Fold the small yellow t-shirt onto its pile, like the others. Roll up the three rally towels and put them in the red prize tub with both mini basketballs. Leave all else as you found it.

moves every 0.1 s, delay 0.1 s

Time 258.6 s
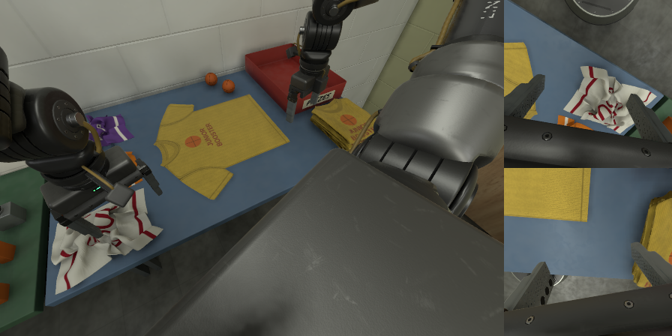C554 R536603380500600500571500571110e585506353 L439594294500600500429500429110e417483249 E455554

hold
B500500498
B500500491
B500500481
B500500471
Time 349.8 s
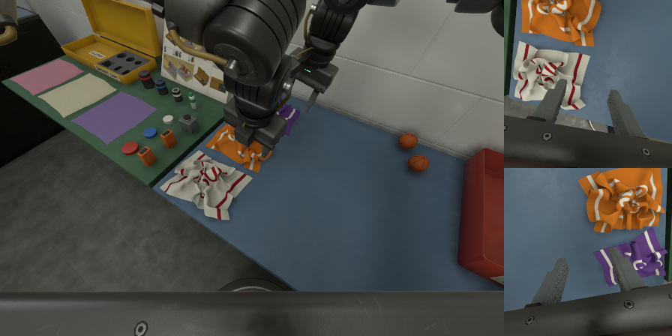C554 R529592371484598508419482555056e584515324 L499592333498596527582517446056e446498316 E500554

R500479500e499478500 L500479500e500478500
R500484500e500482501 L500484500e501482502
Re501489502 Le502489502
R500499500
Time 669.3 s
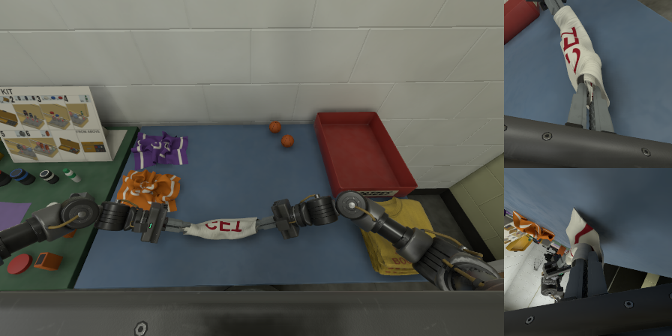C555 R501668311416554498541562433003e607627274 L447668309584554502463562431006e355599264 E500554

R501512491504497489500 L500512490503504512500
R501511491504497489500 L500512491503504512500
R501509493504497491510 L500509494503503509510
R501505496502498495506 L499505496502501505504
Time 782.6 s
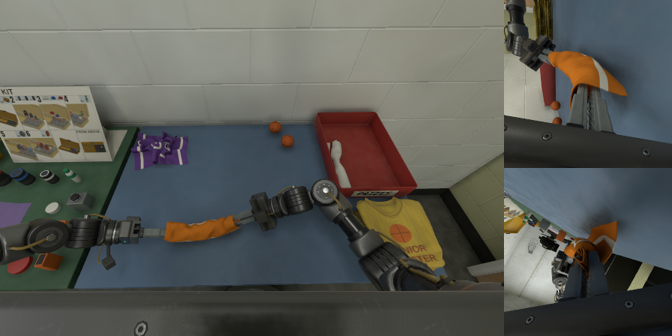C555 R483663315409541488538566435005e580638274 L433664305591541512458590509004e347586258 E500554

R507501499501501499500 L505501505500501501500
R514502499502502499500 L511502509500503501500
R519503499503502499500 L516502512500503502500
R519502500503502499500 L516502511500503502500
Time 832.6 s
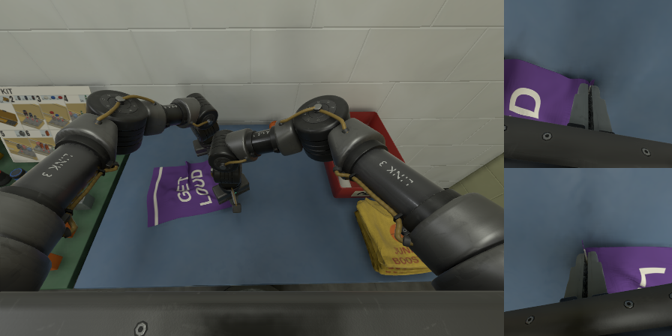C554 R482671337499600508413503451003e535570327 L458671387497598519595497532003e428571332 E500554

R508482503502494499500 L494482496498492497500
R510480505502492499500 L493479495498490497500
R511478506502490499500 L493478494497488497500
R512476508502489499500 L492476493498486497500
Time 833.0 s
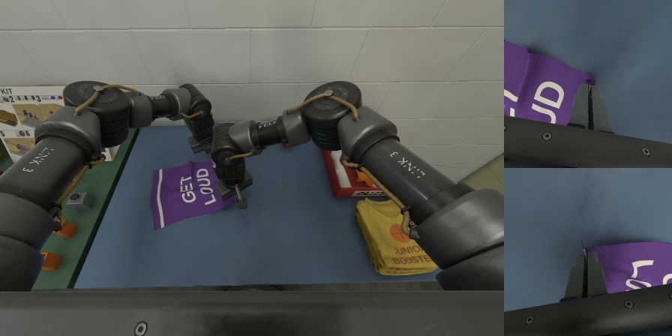C555 R485664339500599511418506443003e539564329 L455663385499599516590494544003e421566332 E500554

R513476508502488498500 L491476492498485497500
R514475510502486498500 L490475490499483497500
R513474511501485498500 L490474490500482497500
R513473512501484498500 L491473489501481497500e478484497
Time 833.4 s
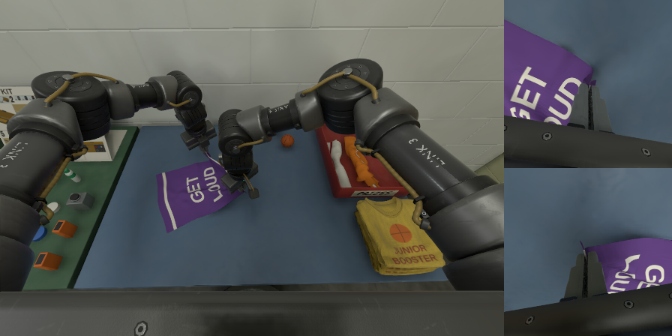C555 R490654343500599514430510430003e544554332 L452653382500599514578491562003e412561331 E500554

R512472513501484498500 L492472488501481497500
R511472513502484497500 L493471488501482497500
R510471514502485497500 L494472487501482497500e482482496
R509471514502486497500e506485500 L494472488502483497500e485477496
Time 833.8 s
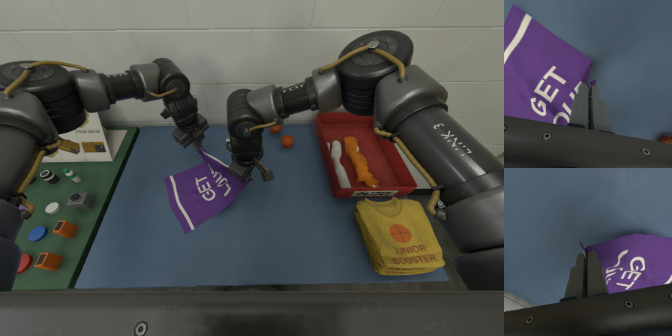C555 R495643348500599516447513416003e548544332 L448643377500599516559487580003e404554329 E500554

R509471514501486498500e509473498 L495472488502484498500e486473496
R508473512502487498500 L497472489501485498500e489472495
R507472512502488498500 L498472490501486498500e492472495
R505471511502490498500 L498471492502488497500e492471494
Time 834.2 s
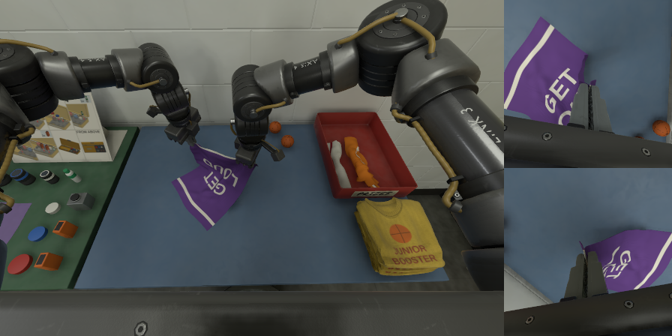C555 R498631353500598519465517408003e552534331 L446631373499598518539483590003e399543327 E500554

R504471514503490498500 L498471494503489498500e493474494
R504470515503490498500 L498470496503489498500e497472494
R503469517504490498500 L499469498503489498500e497472493
R503468519504491498500 L500468500503489497500e497475493
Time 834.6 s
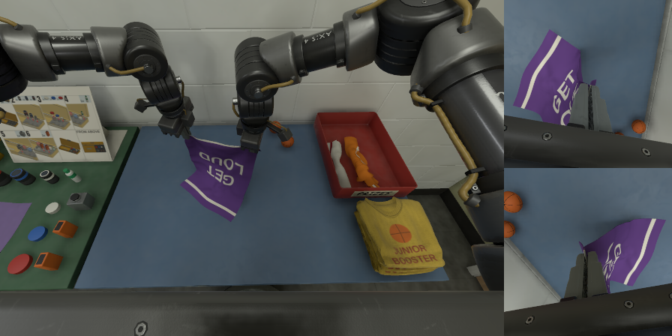C555 R500620359500598522478521405003e554525329 L446619371499597523524478595003e397532325 E500554

R503468520504491498500 L500468502504490497500e499475493
R502468521504491498500 L499469504504490498500e500473492
R501469521504492498500 L499469505504491498500e502476493
R501470521504493498500 L501470506504492498500e501480493
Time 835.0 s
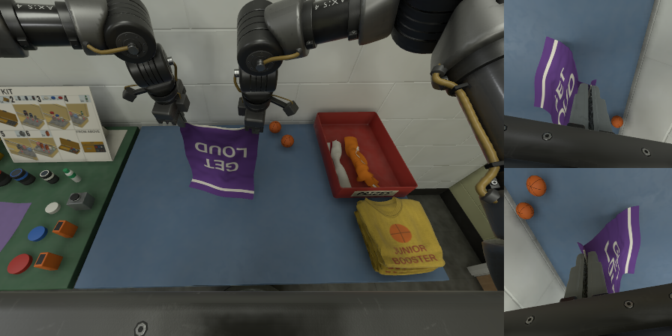C555 R501607367499596527491527404003e554516326 L445607372499596528510473596003e397522322 E500554

R501472520504494498500 L501471508503493498500e503479493
R501474518503495498500 L500475508503495498500e505478493
R500476517503496499500 L500476509503496499500e505480494
R500479516503497499500 L500479509502497499500e504487496
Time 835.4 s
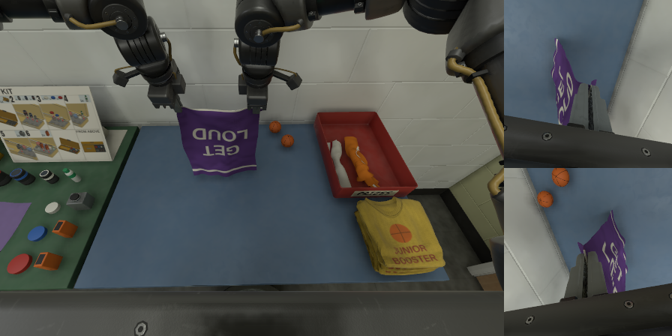C555 R501596375500595532499532405003e553511324 L445596375499595532501468595003e398514319 E500554

R500482514 L500481511502498499500
R500485514501499500500 L500485511
R499486513501499500500 L500487511501499500500
R500492508 L500491508
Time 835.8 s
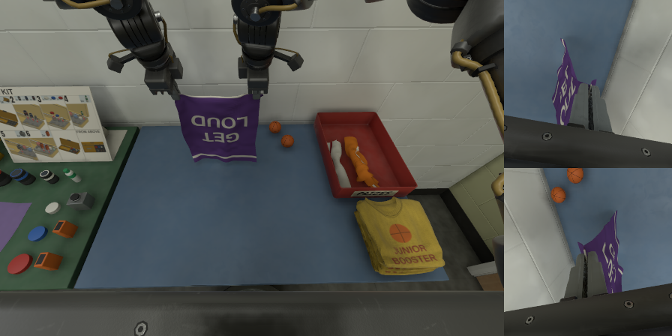C555 R501589380499594534502534406003e551509322 L445589379499594534498466594003e400511318 E500554

R500496503
hold
hold
hold
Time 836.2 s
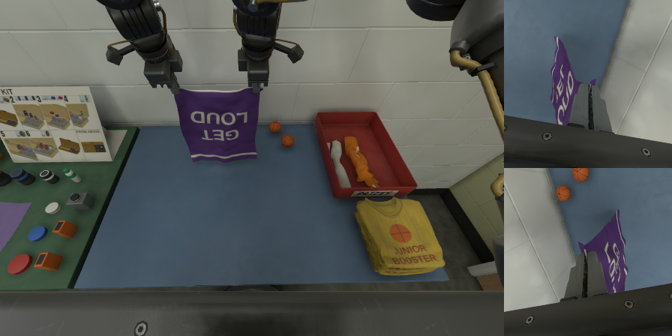C555 R501587382499594534502534406003e550508322 L445587380499594534498466594003e400511318 E500554

hold
hold
hold
hold
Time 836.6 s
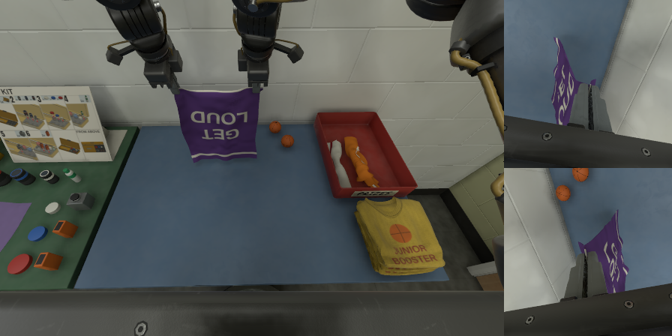C555 R501587382499594534502534406003e550508322 L445587380499594534498466594003e401511318 E500554

hold
hold
hold
hold
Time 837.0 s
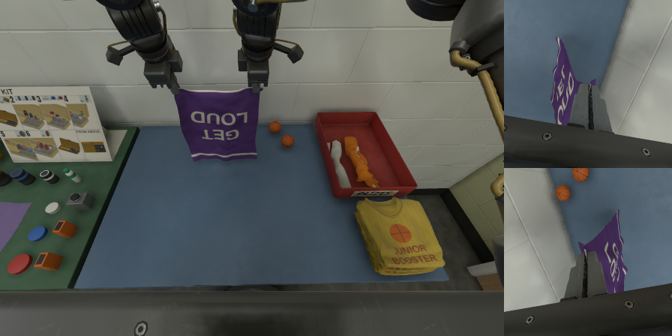C555 R501587382499594534502534406003e550508322 L445587380499594534498466594003e401511318 E500554

hold
hold
hold
hold
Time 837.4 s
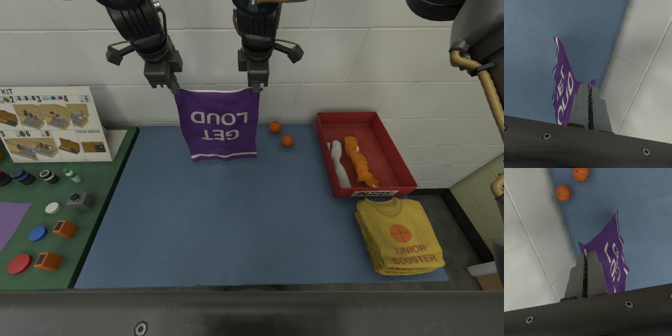C555 R501587382499594534502534406003e550508322 L445587380499594534498466594003e401511318 E500554

hold
hold
hold
hold
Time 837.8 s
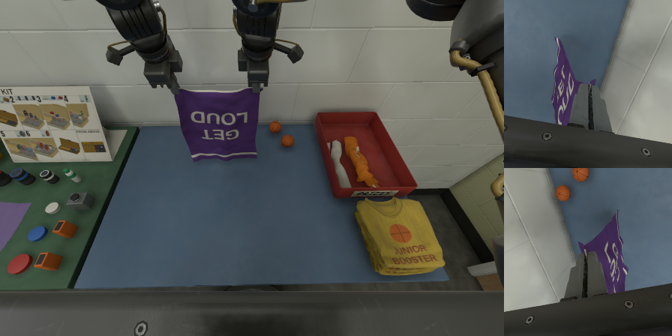C555 R501587382499594534502534406003e550508322 L445587380499594534498466594003e401511318 E500554

hold
hold
R501507500499500500500 L499507500499500500500
R502514500497500500500 L499514500498500500500
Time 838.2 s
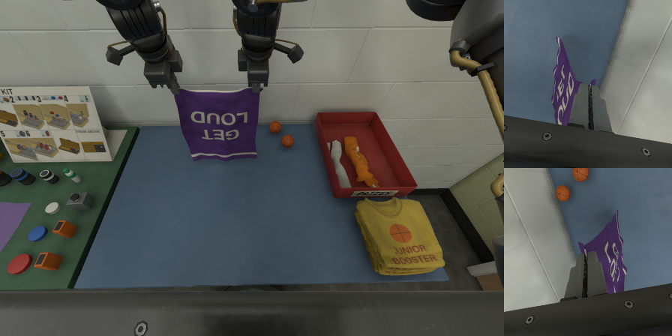C555 R501587382499594534502534406003e550509322 L445587380499594534498466594003e401511319 E500554

R502519501496500500500 L499519501497500500500
R501519501496500500500 L499518501496500500500
R500518496496500500500 L499518496495500499500
R500517489495500500500 L500516489495500499500
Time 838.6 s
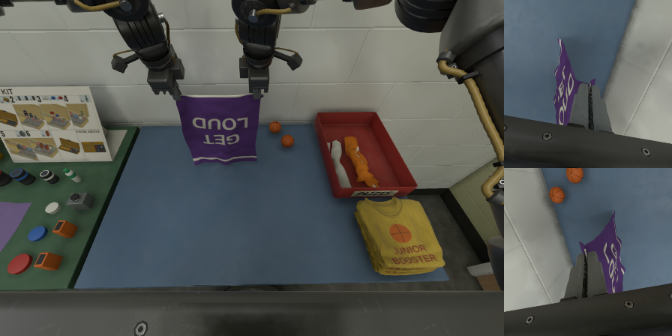C555 R502595382499596529502529404003e549514324 L445595380499596529498471596003e401515321 E500554

R501516482494500500500 L501516483494500500500
R501517478493500500500 L501517478493500500500
R501519478492499499500 L501519478492500500500
R501521478491499499500 L501521477492500500500e498507502
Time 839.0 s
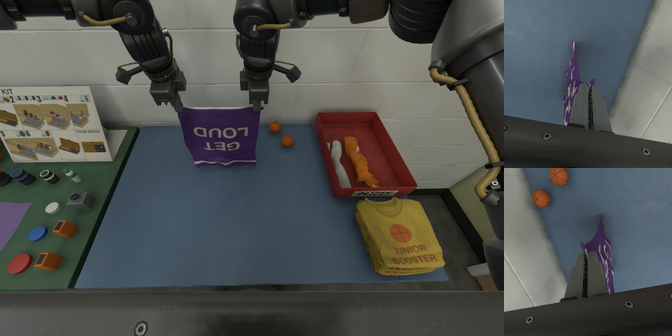C554 R502601375499598521502521402003e551517326 L445601374500598521498479598003e400519322 E500554

R501524477491500500500 L500524477491500500500
R501525476491500500500 L500524476490500500500
R501526475490500500500 L501526475490500499500
R501526474490500500500 L501526474490500499500
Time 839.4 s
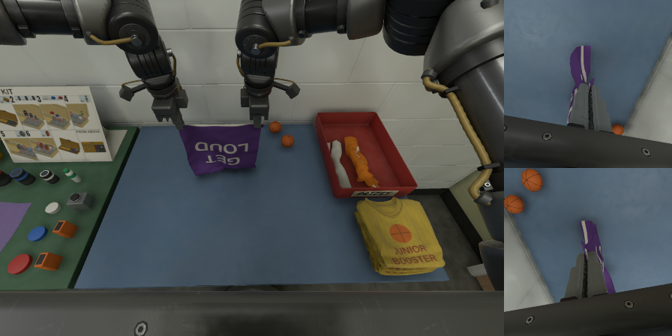C555 R502611366500600509503509400003e552522328 L445611364499600509498491600003e399524323 E500554

R501525474490500500500 L501526474490500500500
R501525474490500499500 L500525475490500500500
R501525475490500499500 L501525475490500500500
R501525476490500500500 L501525475490500500500
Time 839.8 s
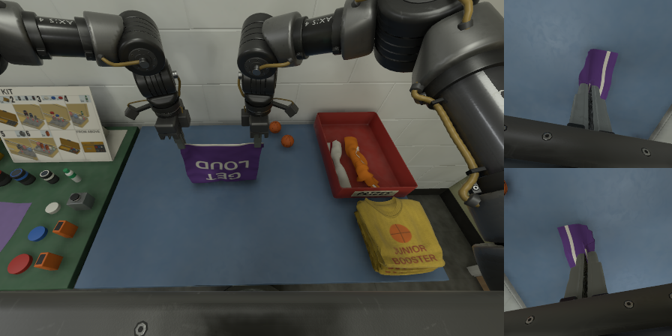C555 R502621356500600495503495400003e552529330 L445621354500600495498505600002e399531325 E500554

R501525476490500500500 L501525475490500500500
R501524476491500500500 L501524476491500500500e500514503
R501525475491500500500 L501525476491500499500
R501525475491500500500 L501525476491500499500
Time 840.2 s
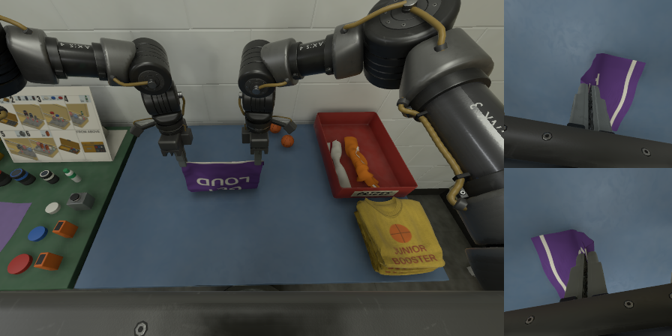C555 R503631346500598482503482402003e552538332 L446631344500598482498518598002e399537326 E500554

R501524475491500499500 L500524476491500500500
R500524475491500499500 L500524475491500500500
R501523476491500500500 L501524475491500500500
R501524476491500500500 L501523476491500499500
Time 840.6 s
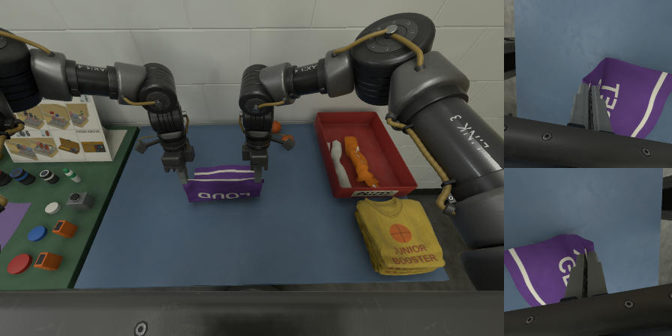C555 R503641336501595470502470405003e552546333 L446641335501595470498530595002e400546328 E500554

R501523476492500500500 L501522477492500500500
R500522477492500500500 L501521477492500500500
R501521477492500500500 L501522476492500500500
R501521476493500500500 L500522476493500500500
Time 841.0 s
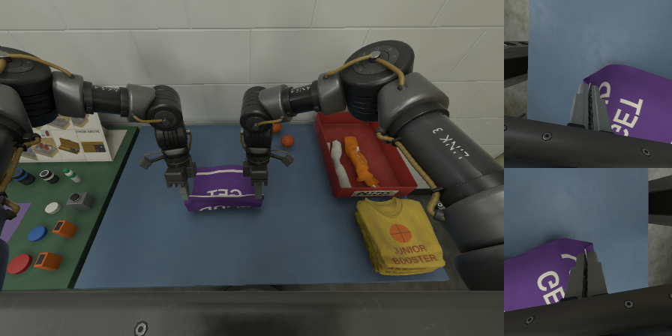C555 R503650327501591459502459409003e551555333 L446650325501591459498541591002e401554328 E500554

R501521476493500500500 L500522476493500500500e503519500
R501521477493500500500 L501520476493500499500e502516499
R501520477493500500500 L501520477493500499500
R500518478494500500500 L501518478494500500500
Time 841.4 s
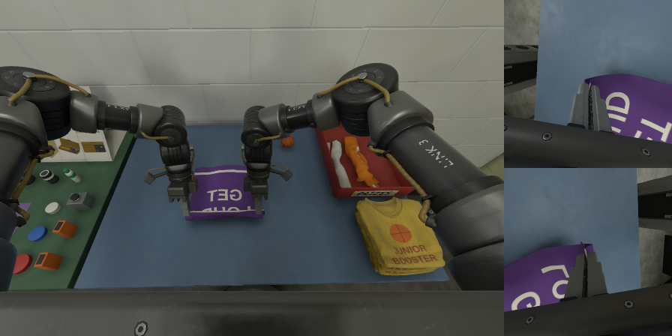C555 R504659317501587450502450413003e551564332 L446659316501587451498549587002e402562328 E500554

R500516479495500500500 L501516479495500500500
R501514480495500499500 L501514480495499500500
R501511480496500500500 L500511481496499500500
R500509480496500500500 L500509481496500500500
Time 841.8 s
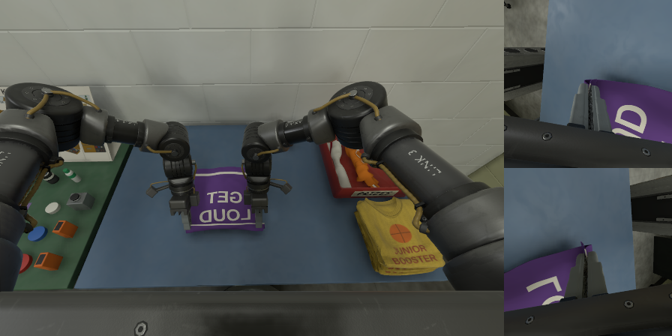C555 R504665309502583444502444417003e550570331 L447665308501583444498556583002e402568327 E500554

R500507481497500500500 L500507482497500500500
R501507483497500500500 L501507482497500500500
R501506487496500500500 L501506486497500500500
R501505491496500500500 L501505491496500500500
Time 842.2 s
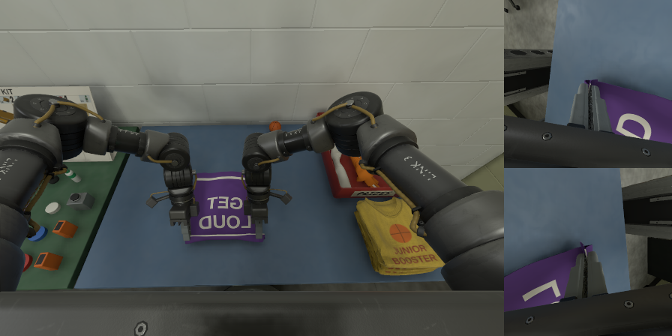C555 R504669302501581441502441419003e551575330 L447668300501581441498559581002e401572326 E500554

R501505498494500499500 L500505498494500500500
R500505503492500499500 L499505504492500500500
R500505508491500500500 L499504508491500500500
R500504510492500500500 L500504510491500500500
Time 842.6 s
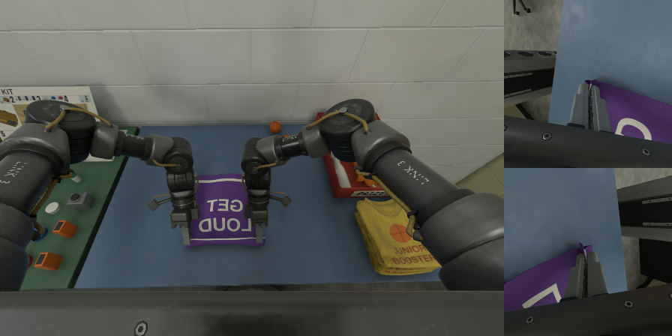C555 R504671302502575434502434425003e546577328 L447670300501575434498566575003e406575327 E500554

R500504510493500500500 L500504510493500500500
R499504509494500500500 L500504509494500500500
R500504508495500499500 L500504508495500499500
R500504508496500499500 L500505508495500500500
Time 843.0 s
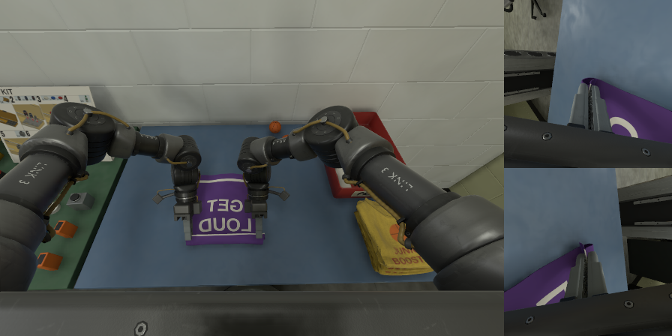C555 R504672305502568427502427432003e538580326 L447672304502568427498573568003e414578328 E500554

R500505508496500500500 L499505508496500500500
R499504508 L500504508
R499503506 L500502506
hold
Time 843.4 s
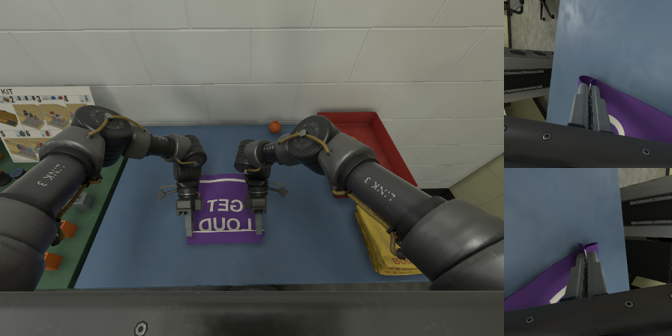C555 R504674309502565424501424435003e531582323 L447674307502565424498576565003e419580328 E500554

hold
hold
L500500500499500500500
R501499500499500500500
